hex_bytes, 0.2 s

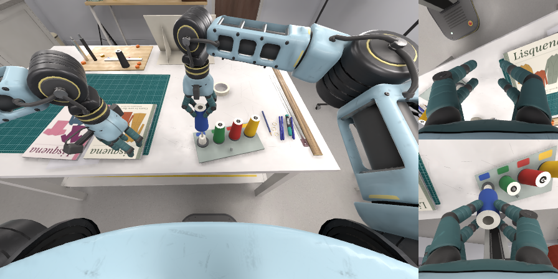R -29 341 335, 0 100 1, 100 0 -7, 16, tips 19 -16 131, 19 17 131, -19 17 130, -19 -19 130. L -245 361 209, 0 100 0, -92 0 40, 37, tips 18 27 131, 19 -27 131, -19 -27 131, -19 27 131. Base. Head 0 57. Camera 558, 0 84 54, 100 0 0

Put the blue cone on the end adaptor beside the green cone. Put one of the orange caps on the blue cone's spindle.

8067FE992800800800FC480080080080080C80C800800800800800800800800800800800800AAF800800800800800800800800800800800800800800800800800
